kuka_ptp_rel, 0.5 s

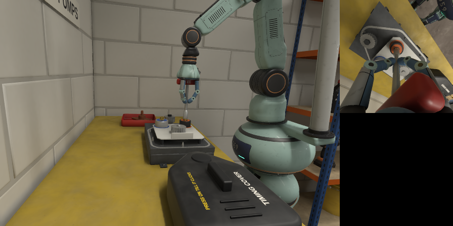R joints 6 -1 128 1 46 -113, 329 -37 1051, 0 0 -100, -28 96 0, 6, tips 0 -11 145, 9 5 145, -10 6 146. Torso joints 296. Base. Camera 547 748 1161, -18 -96 -21, -98 17 5

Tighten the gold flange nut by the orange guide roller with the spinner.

PTP_REL {A1 0.09, A2 0.11, A3 0.07, A4 0.03, A5 0.00, A6 58.54}
GRIP(4.6)
